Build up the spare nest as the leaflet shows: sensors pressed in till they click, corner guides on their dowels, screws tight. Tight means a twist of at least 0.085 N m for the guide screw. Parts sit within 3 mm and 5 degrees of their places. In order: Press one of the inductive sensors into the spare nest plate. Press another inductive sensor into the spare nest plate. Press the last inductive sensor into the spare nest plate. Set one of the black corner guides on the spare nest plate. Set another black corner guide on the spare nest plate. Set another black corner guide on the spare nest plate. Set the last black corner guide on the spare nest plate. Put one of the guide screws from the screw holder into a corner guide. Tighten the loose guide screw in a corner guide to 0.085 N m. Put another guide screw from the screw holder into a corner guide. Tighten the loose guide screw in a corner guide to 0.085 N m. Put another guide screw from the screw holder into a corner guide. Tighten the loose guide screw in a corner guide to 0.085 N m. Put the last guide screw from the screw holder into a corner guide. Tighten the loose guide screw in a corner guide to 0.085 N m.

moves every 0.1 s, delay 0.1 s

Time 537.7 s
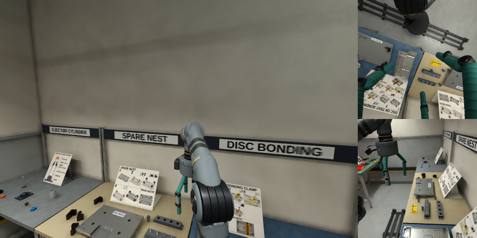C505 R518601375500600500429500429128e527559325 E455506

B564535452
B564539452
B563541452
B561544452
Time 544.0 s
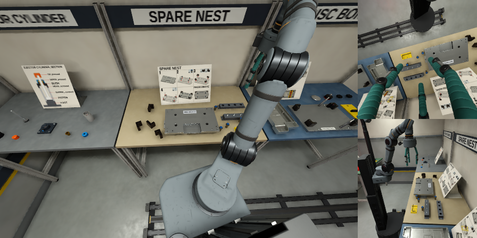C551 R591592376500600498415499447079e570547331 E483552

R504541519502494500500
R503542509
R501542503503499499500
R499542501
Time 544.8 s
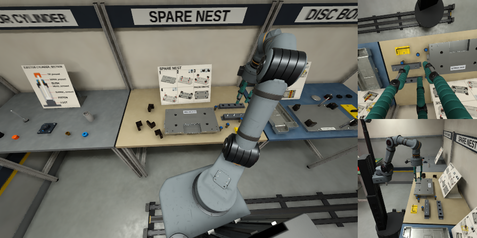C551 R593629386501600499422500437045e572548332 E483552

R500543500
R500543500
R500542500
R500542500
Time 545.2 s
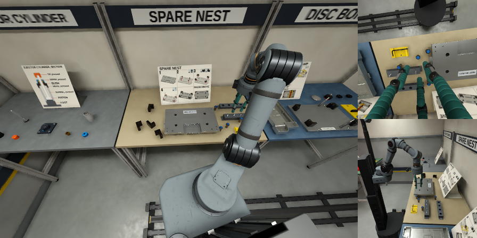C551 R594646386501600499422500437045e574551337 E483552

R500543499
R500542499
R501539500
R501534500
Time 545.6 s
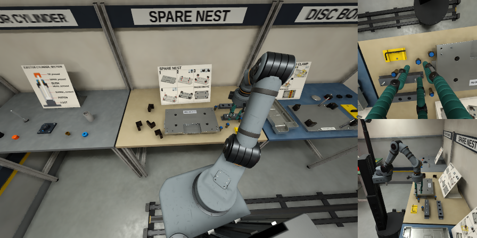C551 R594667386500600499422500437045e577556344 E483552

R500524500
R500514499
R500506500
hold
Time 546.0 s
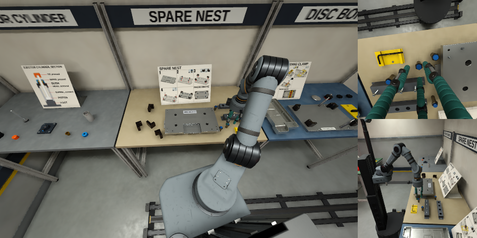C551 R594678386500600500422500437045e579561349 E483552

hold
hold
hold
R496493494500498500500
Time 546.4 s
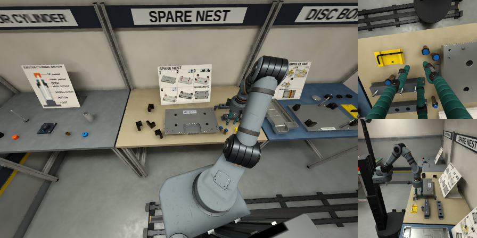C551 R594679386500600500422500437045e579561349 E483552

R493488488500496500500
R489491482500494500500
R488497479500493500500
R492504485500495500500
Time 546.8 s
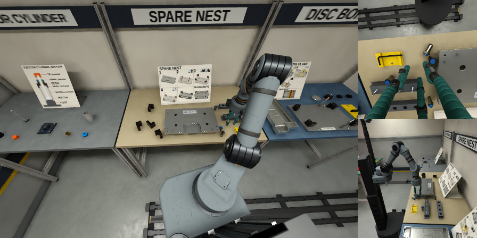C551 R592676383501600500425501434045e577557345 E483552

R496509492
R498507498
R499502500499500500500
hold
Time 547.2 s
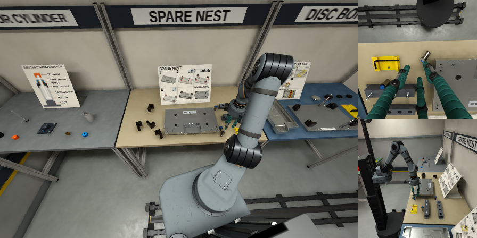C551 R589678377501600501429501430045e576556344 E483552

R500500499
hold
hold
hold
R495493501500494500494
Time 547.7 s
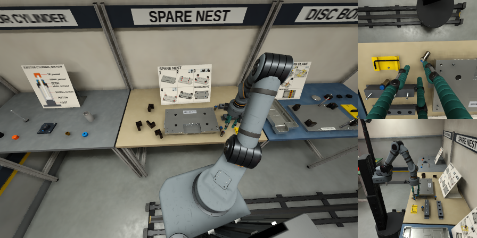C551 R588678377501600500429501430045e576556344 E483552

R490488502500487500500
R484492503500480500500
R482500503500476500500
R487507503500482500500
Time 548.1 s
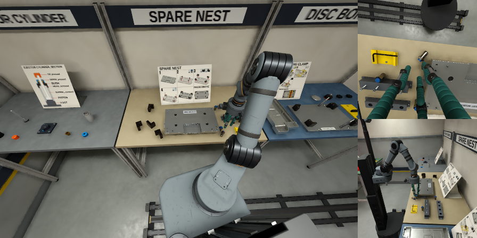C551 R584674378501600500443501418039e573555343 E483552

R493510501499491501500
R498507500
hold
R500500500501500500500
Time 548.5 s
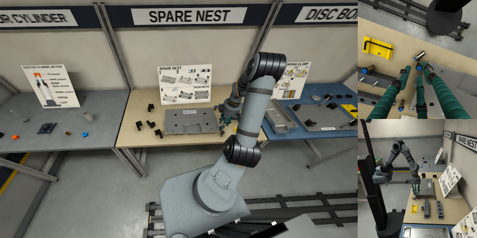C551 R581678378500600499458500409039e572556345 E483552

hold
hold
hold
R500502501
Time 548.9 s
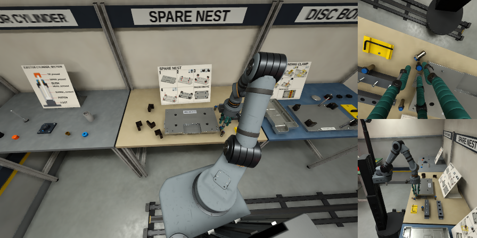C551 R581678378500600500458500409039e572556345 E483552

R500505501500501500500
R500508501500503500500
R501511501500503500500
R501513501500502500500
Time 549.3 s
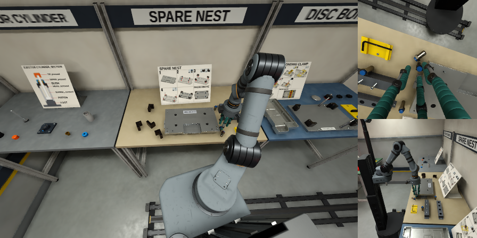C551 R581680379500600500456500410039e572557347 E483552

R500512500
R500509500
R500506500
hold
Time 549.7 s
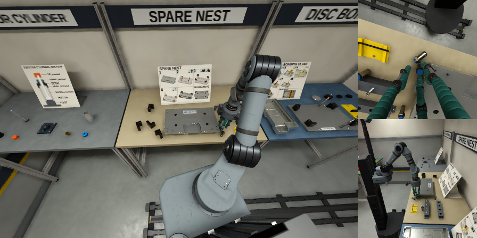C551 R581685379500600500455500411039e573560350 E483552

hold
hold
R497500499500500500491
R496500499
R497500500
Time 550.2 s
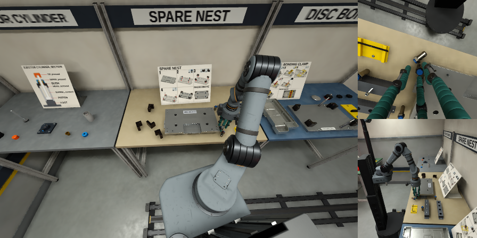C551 R580685379500600500455500411037e573561350 E483552

hold
hold
hold
hold
R498500499500500500470
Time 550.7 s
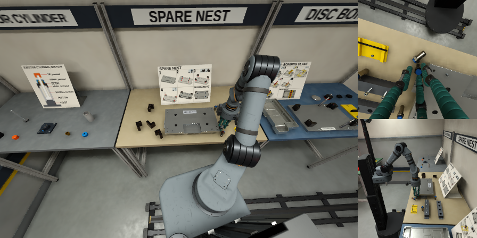C551 R580685379500600500455500411030e572560350 E483552

hold
hold
hold
hold
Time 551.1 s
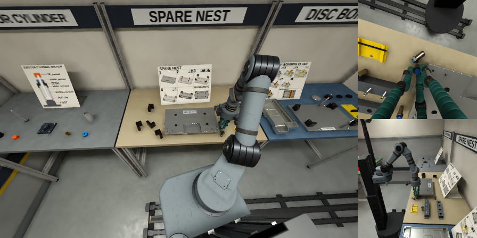C551 R579685379500600500455500411024e572560350 E483552

hold
hold
R499492500
R499483500
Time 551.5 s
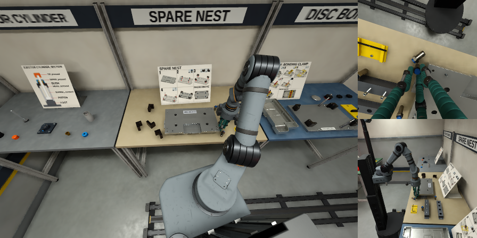C551 R579685379500600500455500411023e572560350 E483552

R500469500
R499460500
R492462500e493483475
R483471500499501500500
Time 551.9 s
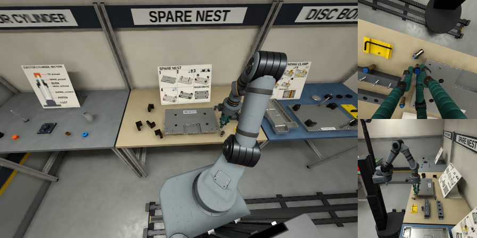C551 R579673379500600501455501411023e570553342 E483552

R469484501499503500500
R454494502500504500500
R443499502500504500500
R437500501500504501500
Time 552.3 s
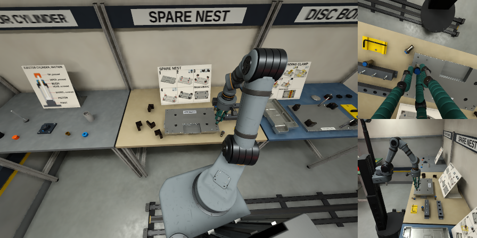C551 R566665379501600500451501413023e562549337 E483552

R436500501499505501500
R436500501499505501500
R435500502500505501500
R435500501500505500500
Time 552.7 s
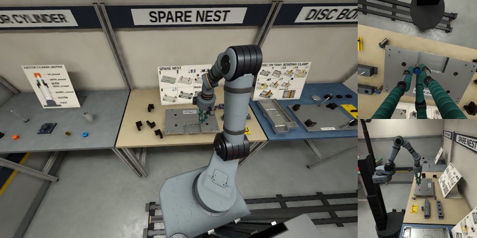C551 R538665380501600500445500416023e546549340 E483552

R437500501500504500500
R441501501500504501500
R451503501500504501500
R464506501501503501500
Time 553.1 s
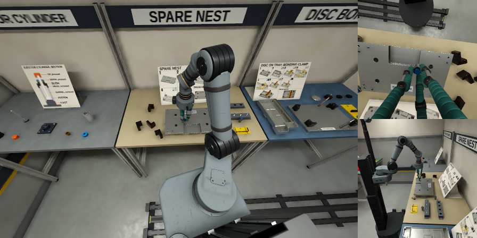C551 R511665380501600500439500420023e529550343 E483552

R479509501
R491510500
R497507500
hold
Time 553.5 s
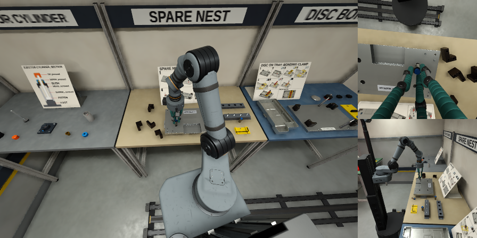C551 R500669381501600500437501422023e520553345 E483552

hold
hold
hold
R501501501
R500502502500501500500
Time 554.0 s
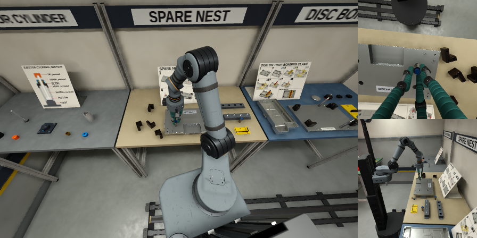C551 R500670381500600501437500422023e520553346 E483552

R500504504
R500505503
R500505501
R500505500
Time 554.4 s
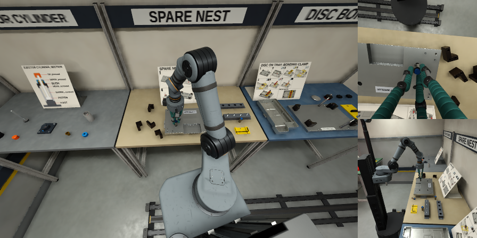C551 R500671382500600500437500423023e520554347 E483552

R500505500
R500506500
R501506500
R500506500
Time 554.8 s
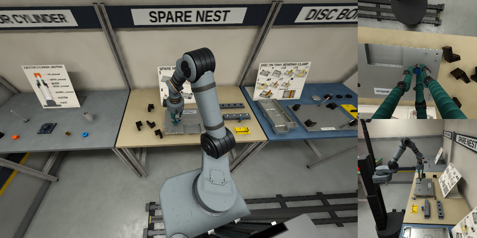C551 R500674382500600501437501423023e519555348 E483552

R500505500
R499505500
R499505500
R500506500
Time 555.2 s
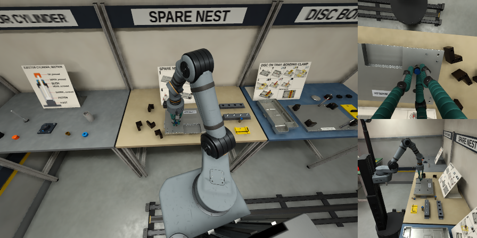C551 R500676382500600500437500423023e518557350 E483552

R500506500
R500505500
R500505500
R500506500
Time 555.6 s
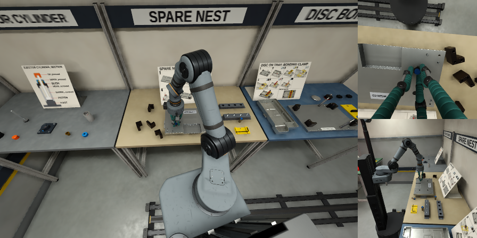C551 R500679382500600500437500423023e517558351 E483552

R500506500
R500505500
R500500500500500500500
hold
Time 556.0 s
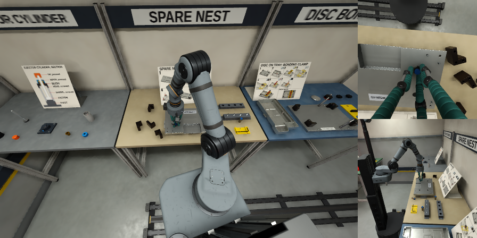C551 R500680382500600501436500423023e517559352 E483552

hold
hold
hold
hold
R500500500500499500522
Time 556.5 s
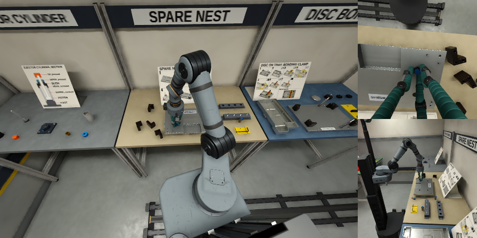C551 R500680382500600500436500423023e517559352 E483552

hold
hold
hold
hold
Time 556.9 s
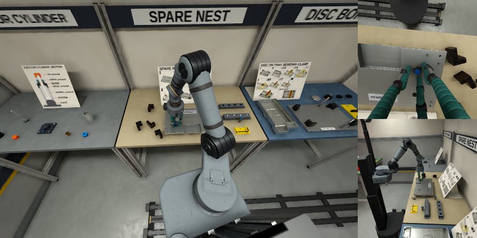C551 R500680382500600500437500422041e517559352 E483552

hold
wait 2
R500493500500500500525
R501485500
R503479499500501500500
